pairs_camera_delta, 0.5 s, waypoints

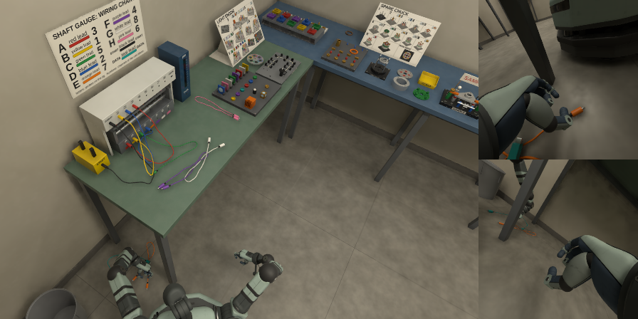R -6 587 1839, -50 55 67, -71 -70 4, 13, tips 14 21 91, 14 58 92, 5 37 63, -8 34 55. L -580 734 1952, -5 95 32, -100 -2 -9, 14, tips 14 -21 90, 14 -58 92, 5 -37 62, -8 -34 56. Base. Camera 2106, 8 -61 -79

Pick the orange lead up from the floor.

R: position x=-1 y=+0 z=+0 grip=+1 thumb thumb_x=+0 thumb_y=-1 thumb_z=+0 index index_x=+0 index_y=+0 index_z=+0 middle middle_x=+0 middle_y=+0 middle_z=+1 ring ring_x=+0 ring_y=+0 ring_z=+0 | L: position x=-2 y=+14 z=+17 rotation rx=+0.1 ry=+0.0 rz=+0.1 grip=+1 thumb thumb_x=+0 thumb_y=+0 thumb_z=+0 index index_x=+0 index_y=+0 index_z=+0 middle middle_x=+0 middle_y=+0 middle_z=+0 ring ring_x=+0 ring_y=+0 ring_z=+0 | base forward=+0 left=+0 turn_left=+0.0
